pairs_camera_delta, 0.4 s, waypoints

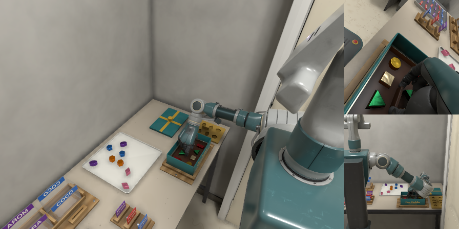R 82 176 1037, -3 78 63, -49 54 -68, 22, tips 16 21 124, 15 71 125, 7 45 63, -10 43 56, -22 41 51. Base. Camera 1628, 4 -78 -63

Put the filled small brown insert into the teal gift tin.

position x=+0 y=+4 z=+3 rotation rx=+0.0 ry=+0.0 rz=+0.1 grip=-15 thumb thumb_x=+1 thumb_y=+15 thumb_z=-3 index index_x=+2 index_y=-14 index_z=-3 middle middle_x=+0 middle_y=-1 middle_z=+1 ring ring_x=+0 ring_y=-1 ring_z=+0 little little_x=+0 little_y=+0 little_z=+0 | base forward=+0 left=+0 turn_left=+0.0
